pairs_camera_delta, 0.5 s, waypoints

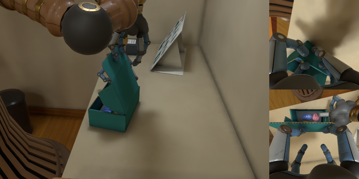R -25 -136 1007, -13 83 55, 85 -19 49, 81, tips 0 -49 178, 51 1 179, 0 51 179, -52 0 179. L -89 -8 1226, -9 97 22, 23 -20 95, 14, tips 0 0 179, 34 0 132, -1 -34 129, -34 0 132. Base. Camera 689, 3 -85 -53

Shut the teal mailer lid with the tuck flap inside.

R: position x=-27 y=+39 z=+37 rotation rx=+1.1 ry=-2.0 rz=+4.0 grip=+6 thumb thumb_x=+0 thumb_y=-6 thumb_z=+1 index index_x=+3 index_y=-2 index_z=+1 middle middle_x=+0 middle_y=+0 middle_z=+0 ring ring_x=+0 ring_y=+0 ring_z=+1 | L: position x=-1 y=+12 z=+11 rotation rx=+2.2 ry=-0.9 rz=+0.6 grip=+2 index index_x=+0 index_y=+0 index_z=+0 middle middle_x=+0 middle_y=-1 middle_z=+15 ring ring_x=+0 ring_y=+0 ring_z=+0 | base forward=+0 left=+0 turn_left=+0.0
